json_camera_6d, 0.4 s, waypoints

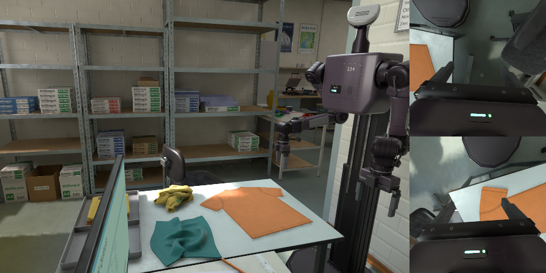R 447 154 1512, -1 97 24, 6 24 -97, 110. L 599 241 916, -1 97 24, 37 23 -90, 110. Base. Camera 662, 2 -97 -24
{"right": {"position": [0.447, 0.154, 1.512], "rotation": [0.998, -0.003, 0.060, 0.059, 0.243, -0.968], "gripper": 0.110}, "left": {"position": [0.599, 0.241, 0.916], "rotation": [0.931, -0.078, 0.357, 0.365, 0.231, -0.902], "gripper": 0.110}, "base": [0.000, 0.000, 0.000]}

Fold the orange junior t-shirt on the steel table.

{"right": {"position": [0.447, 0.154, 1.512], "rotation": [0.998, -0.002, 0.060, 0.059, 0.243, -0.968], "gripper": 0.110}, "left": {"position": [0.539, 0.278, 1.041], "rotation": [0.964, -0.107, 0.244, 0.265, 0.288, -0.920], "gripper": 0.110}, "base": [0.000, 0.000, 0.001]}
